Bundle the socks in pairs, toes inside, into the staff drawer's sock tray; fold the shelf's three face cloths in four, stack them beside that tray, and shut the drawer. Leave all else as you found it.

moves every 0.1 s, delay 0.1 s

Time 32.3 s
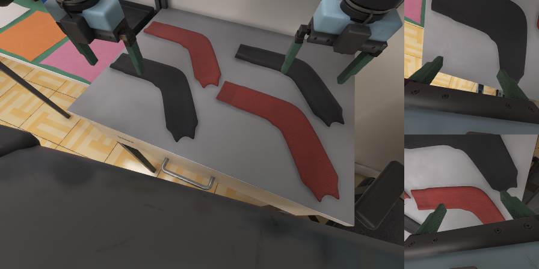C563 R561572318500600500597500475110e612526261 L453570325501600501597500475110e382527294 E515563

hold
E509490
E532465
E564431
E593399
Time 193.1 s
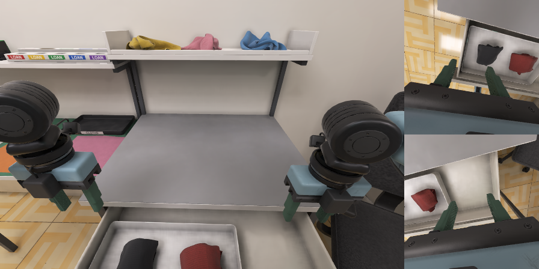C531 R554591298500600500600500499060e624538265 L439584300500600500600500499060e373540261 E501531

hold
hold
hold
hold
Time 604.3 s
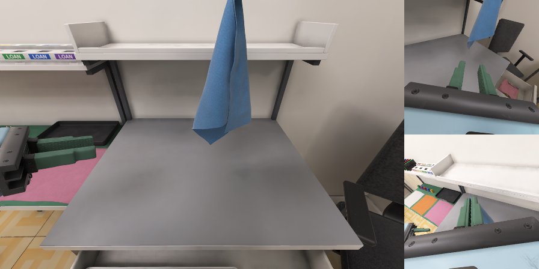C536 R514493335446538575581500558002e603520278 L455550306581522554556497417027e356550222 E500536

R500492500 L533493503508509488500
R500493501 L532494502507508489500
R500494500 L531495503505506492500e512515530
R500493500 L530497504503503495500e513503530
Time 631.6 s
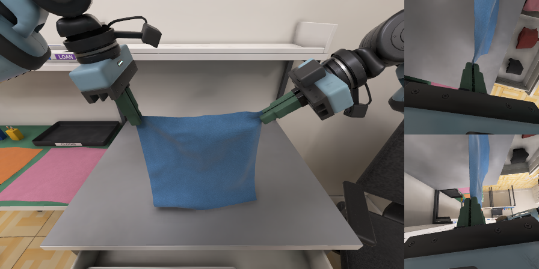C536 R531548324426566509501514401002e620550272 L468548323517598514501514401002e399529280 E500536

R503502516 L504501516
R503504516501500500500 L502503515501500500500
R502506515502500500500 L502506515502500500500
R502508513 L502509513
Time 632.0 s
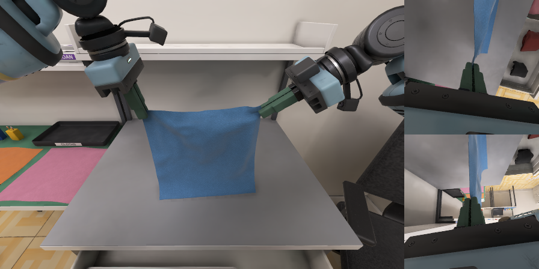C536 R532549331426566509501515401002e617550274 L469549330518597514501514401002e402528281 E500536

R502509511501500500500 L501510511502500500500
R501508509501500500500 L501508509
R501507507 L501506506
R500504503501500500500 L500503503
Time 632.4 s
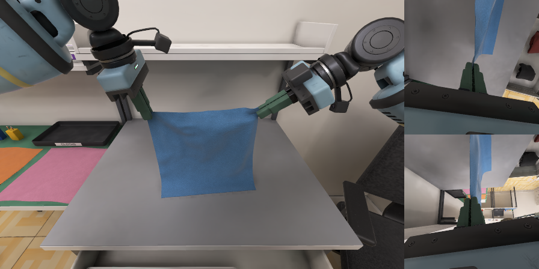C536 R533552335426566510501517401002e616552275 L470552335518597517501517401002e404530283 E500536

L500501501
hold
hold
hold
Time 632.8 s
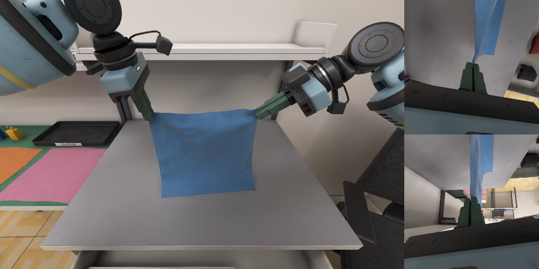C536 R533553336426566511501518402002e616552275 L470553336518597517501517402002e404531283 E500536

hold
hold
hold
R502503502 L501503500500499500500
R503507505501499500500 L503507501501498500500
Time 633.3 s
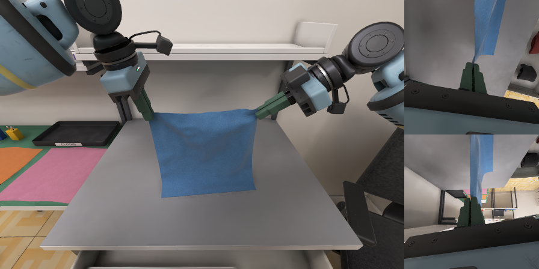C536 R533553336426566511501518402002e616552275 L470553336518597517501517402002e404531283 E500536

R504511508501498500500e499501501 L504511502501498500500
R504512510501497500500 L504513503501498500500
R505514512502497500500 L504515504501497500500
R504517513502497500500 L505516505501496500500
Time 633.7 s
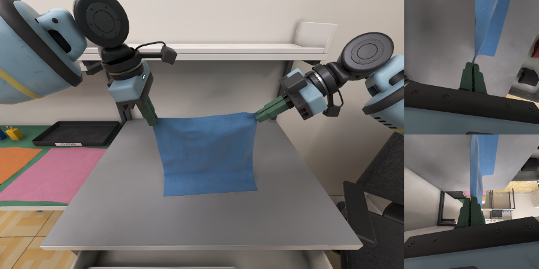C536 R535558340425566509505519402002e615553276 L472558337517597519504519402002e404533283 E500536

R503517513502497500500 L504517505501496500500
R502517513502497500500 L502518506502497500500
R501517513502498500500 L501517507502498500500e500504501
R500518513502499500500 L500517509502498500500
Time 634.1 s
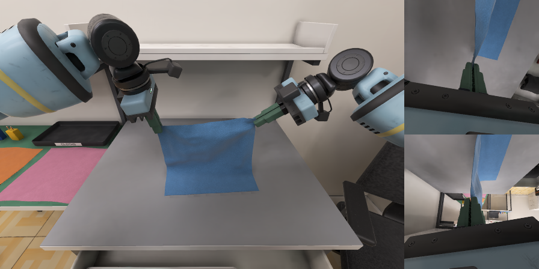C536 R536565346425565508509522403002e613556277 L473566339516596522509521403002e405536284 E500536

R499518513503500500500 L499517511502499500500
R499517514503500500500 L498518513502500500500
R498517514503500500500 L499517515502500500500
R498517514503500500500 L498517516502500501500
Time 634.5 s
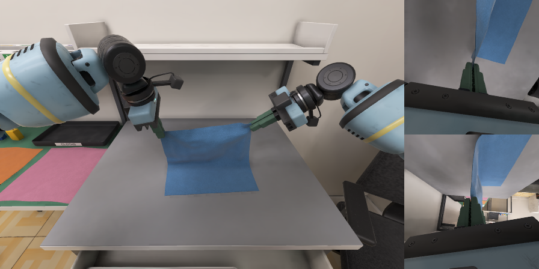C536 R535573351424565510510526404002e610560279 L473573344515596525510524403002e405539285 E500536

R499516515503500500500 L498516516502500501500
R499515516503500500500 L498515517503500500500
R498514517 L499514517504500500500
R498513517503500500500 L498513517504500500500
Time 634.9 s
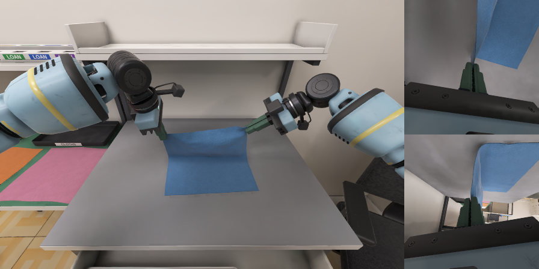C536 R535580358424564512510530405002e605562281 L472580352515595528510527404002e407543286 E500536

R499512516503500500500 L498512516503500500500
R499511515503501500500 L498511515503500500500
R499507513 L499507512503500500500
R499505509501500500500 L499505509
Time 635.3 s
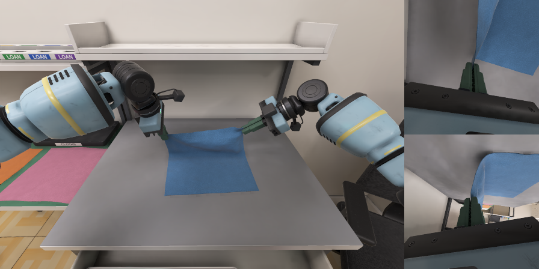C536 R534585365424563515509533406002e600564284 L471585358514593532510531406002e409546287 E500536

R499502505 L500503505501499500500
hold
hold
hold
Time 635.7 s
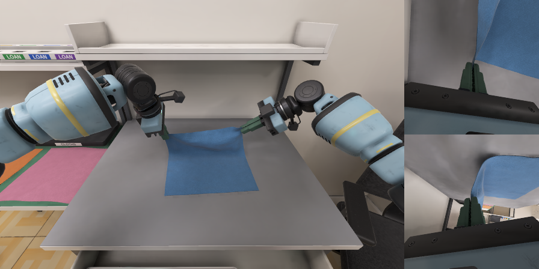C536 R534586367424563515510534406002e597563285 L471586360514593534510533406002e409547287 E500536

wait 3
R501500499
R502501497501501500500 L501500498501501501500
R504501494 L503501496502501501500
R506502490502501499500 L505502493502501500500
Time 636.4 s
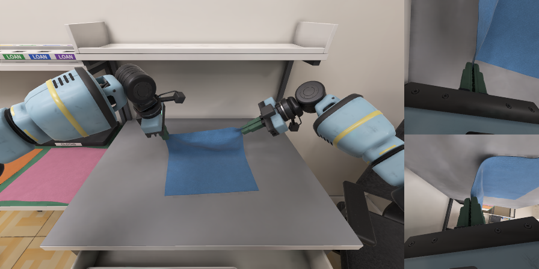C536 R534586366424563516509534406002e598564284 L472586360514593535509534406002e409547287 E500536

R507503486502502498500e522503489 L506503491503502500500
R507505484502502498500e524503486 L506503489503502500500e493499497
R507504483502502498500 L505504488503502500500
R505506483502502498500 L504505486504501501500
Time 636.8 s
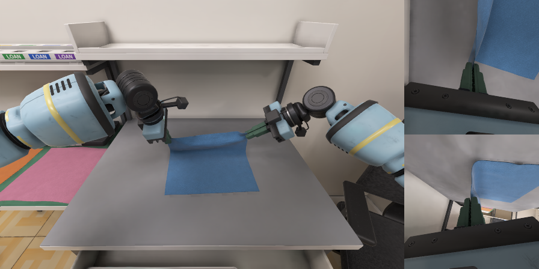C536 R537587360426565520507537407002e607565280 L474587356514591538507537408002e407547286 E500536

R503507483503502498500 L503508485504501501500
R502508483503501498500 L501508484504501500500
R501509483503501498500 L501509483504500500500
R501510483503501497500 L500510483504500500500
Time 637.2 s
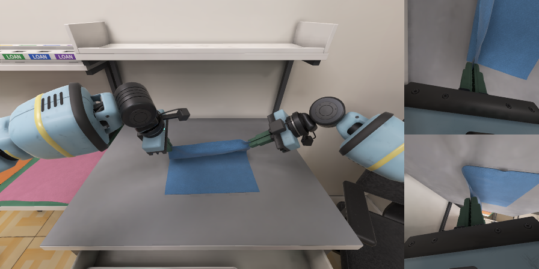C536 R539590352429566525506541409002e615568273 L475590349514589544506543410002e402548284 E500536

R501511483503501497500 L501511483504500500500
R501511484503501498500 L501510483504500500500
R501510484503501498500 L501509483504500501500
R501510483503501497500 L501510483504500501500e493502496
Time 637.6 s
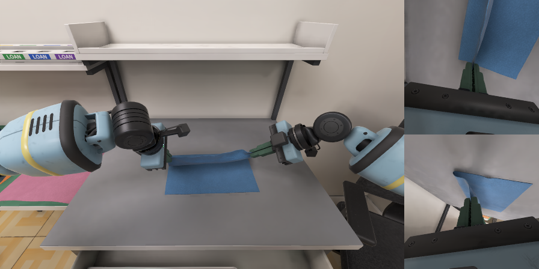C536 R539595345432567529506545411002e621570268 L475594341514586549506549413002e398551282 E500536

R501509483504502497500 L501510483505500500500
R501510483504502497500 L501509483505500500500
R501509483504501497500 L501510483504500500500
R501509483503501497500e510498489 L501509483504500501500
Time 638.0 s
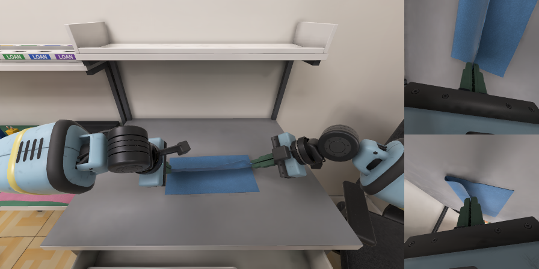C536 R540599338436568535506549413002e626570262 L476599334514583555506555416002e395553280 E500536

R501509483503502497500e510497489 L501508483504500501500
R501507484 L501508484503500500500
R501507485501500499500 L501507486502500500500
R501505489501500499500 L501505488502500500500
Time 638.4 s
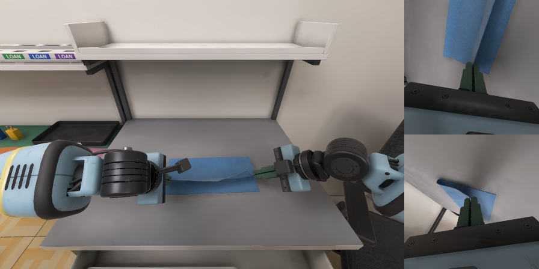C536 R540602331439569538506552415002e630570257 L476602327513580559505559419002e394556279 E500536

R501504492 L501503491
R500502495 L500502495
hold
hold
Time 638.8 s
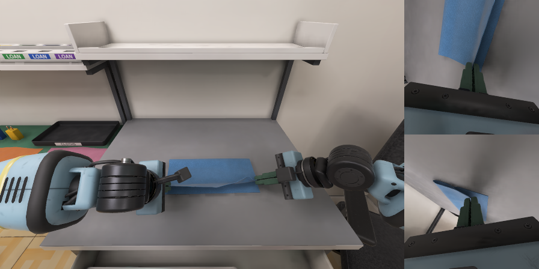C536 R540604327439569539506553415002e632570255 L477603324513579560505560420002e393557278 E500536

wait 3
R500500500501500500513 L500500500501500500513
hold
L500500500
hold
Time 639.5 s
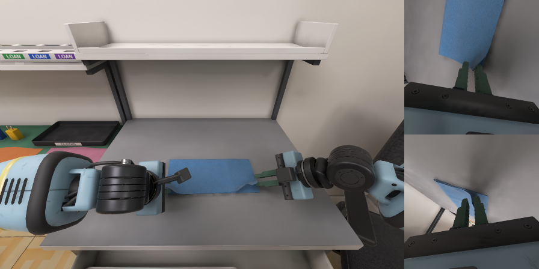C536 R540604327439569539506554416015e632570254 L477603324513578561505561421015e393558278 E500536

hold
hold
R502498496499500500500 L499498496
R504497492 L498495492499500500500
R505494489 L496492489
